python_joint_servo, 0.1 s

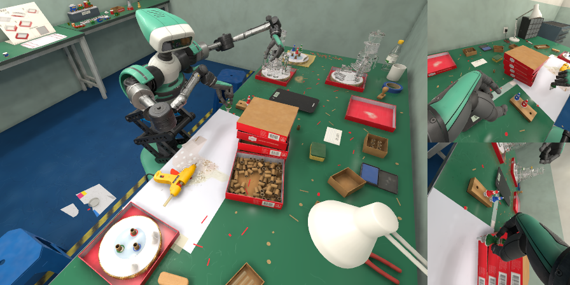R joints 108 29 -81 129 49 -81 24, 469 41 136, 51 -23 -83, 42 91 1, 5, tips 15 33 124, 15 61 125, 6 45 63, -10 43 56, -22 42 51. L joints 101 74 -55 68 127 -92 -4, 539 400 260, -24 -62 -74, -93 37 -1, 16, tips 15 -25 124, 15 -68 126, 7 -43 74, -10 -40 66, -21 -39 60. Torso joints 117. Base. Camera 921 -846 809, -38 61 -70, 86 51 -2
right.servo_j([1.876, 0.512, -1.408, 2.259, 0.857, -1.421, 0.424])
right.gripper.move(0.005)
right.move_thumb(0.015, 0.033, 0.124)
right.move_index(0.015, 0.061, 0.125)
right.move_middle(0.006, 0.045, 0.063)
right.move_ring(-0.010, 0.043, 0.056)
right.move_little(-0.022, 0.042, 0.051)
left.servo_j([1.758, 1.288, -0.961, 1.192, 2.218, -1.600, -0.062])
left.gripper.move(0.016)
left.move_thumb(0.015, -0.025, 0.124)
left.move_index(0.015, -0.068, 0.126)
left.move_middle(0.007, -0.043, 0.074)
left.move_ring(-0.010, -0.040, 0.066)
left.move_little(-0.021, -0.039, 0.060)
torso.move(0.117)
base.move(0.000, 0.000, 0.000)

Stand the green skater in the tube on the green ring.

right.servo_j([1.852, 0.717, -1.371, 2.346, 0.895, -1.385, 0.350])
right.gripper.move(0.000)
right.move_thumb(0.016, 0.045, 0.120)
right.move_index(0.017, 0.048, 0.121)
right.move_ring(-0.011, 0.044, 0.055)
left.move_index(0.015, -0.068, 0.125)
left.move_middle(0.006, -0.043, 0.074)
